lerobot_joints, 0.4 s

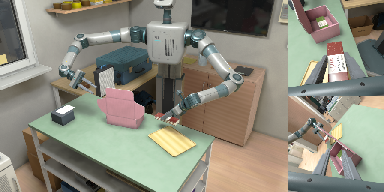R joints 78 72 -99 83 -18 66 -44, 576 -371 241, 11 92 -39, 45 -39 -80, 35. L joints 53 44 -66 93 -72 69 -73, 549 127 109, -21 -70 -68, -96 29 0, 53. Torso joints 808. Base. Camera 1900 463 1000, -83 -30 -47, -33 94 -2
{"right_j1.pos": 78.0, "right_j2.pos": 71.9, "right_j3.pos": -99.2, "right_j4.pos": 82.6, "right_j5.pos": -17.7, "right_j6.pos": 66.1, "right_j7.pos": -43.6, "right_grip.pos": 28, "left_j1.pos": 52.7, "left_j2.pos": 44.5, "left_j3.pos": -65.9, "left_j4.pos": 93.3, "left_j5.pos": -71.8, "left_j6.pos": 69.2, "left_j7.pos": -72.8, "left_grip.pos": 41, "t1.pos": 808.3, "forward.pos": 0.0, "left.pos": 0.0, "turn_left.pos": 0.0}

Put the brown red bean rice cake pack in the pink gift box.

{"right_j1.pos": 79.4, "right_j2.pos": 67.5, "right_j3.pos": -105.1, "right_j4.pos": 78.1, "right_j5.pos": -6.2, "right_j6.pos": 70.0, "right_j7.pos": -8.0, "right_grip.pos": 28, "left_j1.pos": 51.6, "left_j2.pos": 41.8, "left_j3.pos": -69.9, "left_j4.pos": 111.3, "left_j5.pos": -92.7, "left_j6.pos": 51.3, "left_j7.pos": -36.0, "left_grip.pos": 38, "t1.pos": 809.1, "forward.pos": 0.0, "left.pos": 0.0, "turn_left.pos": 0.0}
